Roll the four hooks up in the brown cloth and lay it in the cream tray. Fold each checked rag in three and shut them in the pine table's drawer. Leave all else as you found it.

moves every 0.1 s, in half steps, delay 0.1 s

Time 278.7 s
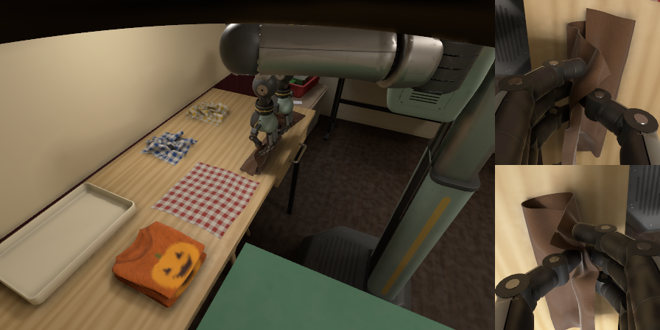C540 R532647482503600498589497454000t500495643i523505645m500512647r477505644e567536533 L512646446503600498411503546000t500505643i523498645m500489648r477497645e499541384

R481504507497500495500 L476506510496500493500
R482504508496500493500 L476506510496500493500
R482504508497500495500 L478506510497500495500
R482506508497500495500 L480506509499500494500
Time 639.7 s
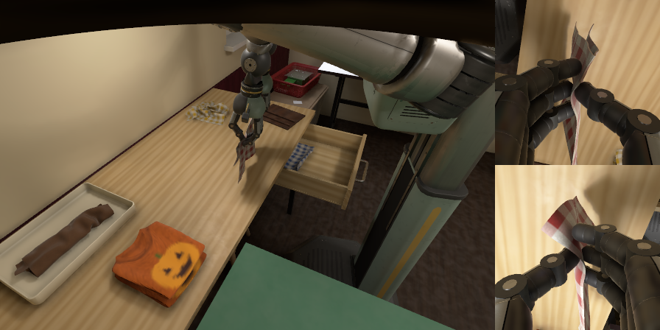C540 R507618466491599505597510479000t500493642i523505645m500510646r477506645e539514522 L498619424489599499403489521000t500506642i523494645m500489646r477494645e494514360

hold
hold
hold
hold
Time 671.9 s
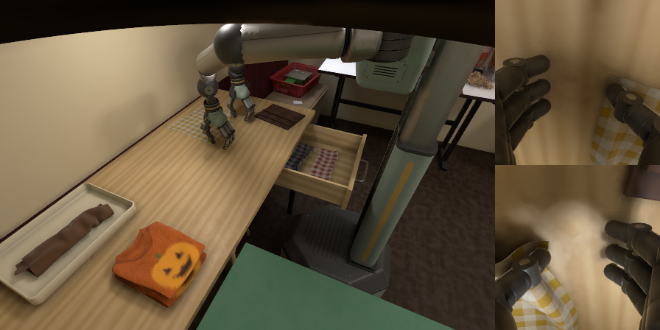C540 R494660533510599487590486458050t500466645i523532647m500533647r477533647e552559558 L473661478514599496411514544050t500535645i523467647m500468647r477467647e492551424

R527504462501500497500t500499500 L513502461
R527504465503500496500 L515502465497500499500
R528504464 L517502464
R528504464t500501500 L519502464497500499500
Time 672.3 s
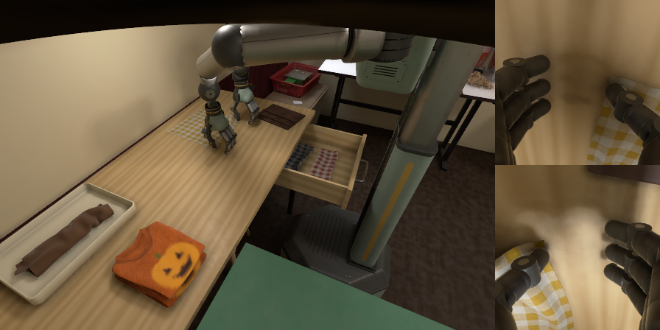C540 R500660524511599490589486457051t500464645i523532647m500533647r477533647e552558559 L475661469514599496411514543050t500535645i523467647m500468647r477467647e491550415

R529504466 L521502464t500499500
R531504465 L524502464497500499500
R532504467501498497500 L525502466
R534504470t500502500e494494494 L529502469497500499500
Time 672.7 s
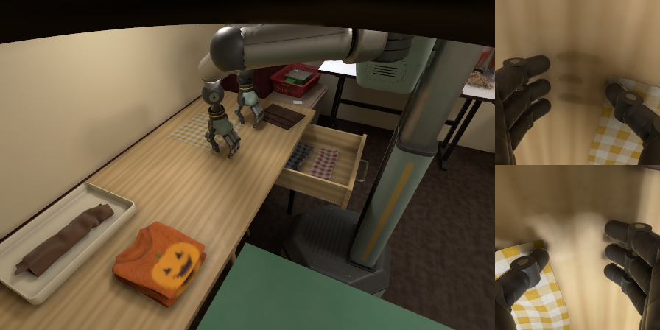C540 R504660517511599490589486457051t500464645i523532647m500533647r477533647e553559560 L479661463513599495411514543050t500535645i523467647m500468647r477467647e491550409

R535504472e493488495 L529502470
R537504476e500496500 L533502473e498496483
R540504476t500502500 L535502476
R543504479 L538502477
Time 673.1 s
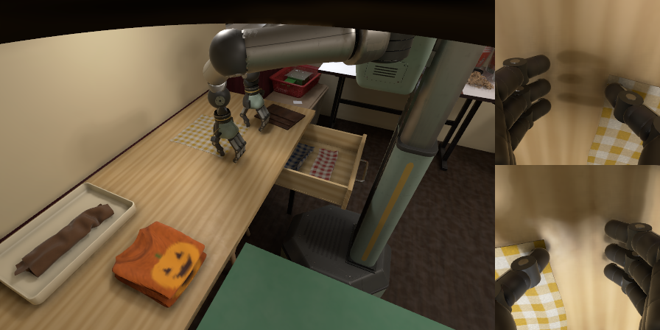C540 R511660511511599491590486458051t500465645i523532647m500533647r477533647e553557561 L485661457513599494411514543049t500535645i523467647m500468647r477467647e492548402

R543504479500500496500 L540504478
R545504478 L544504476
R547504477 L546502475
R549504478 L546502475
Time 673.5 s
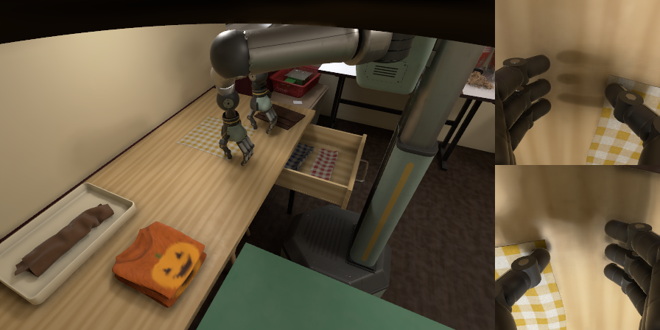C540 R520660506512599491590486458050t500465645i523532647m500533647r477533647e555558563 L493661452513599494411514543049t500535645i523467647m500468647r477467647e493549396

R548506479 L544504476
R546506480 L547504477
R546504480 L547504477
R548506479 L547504477
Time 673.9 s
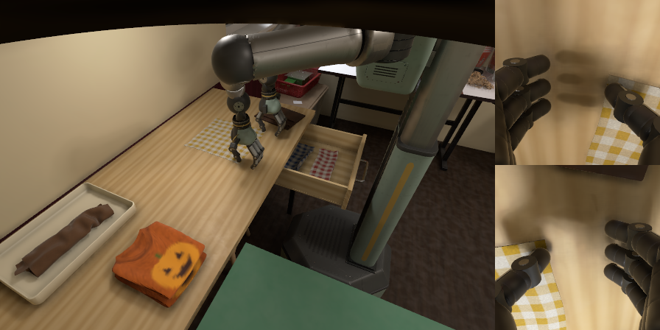C540 R529660502512599491590486458050t500465645i523533647m500533647r477533647e556560564 L503661448513599494411514543049t500535645i523467647m500468647r477467647e494549390

R546506480 L545504478
R545504482 L543504479
R542506484 L541504480
R538506486501500497500t500501501 L538504482e502500495
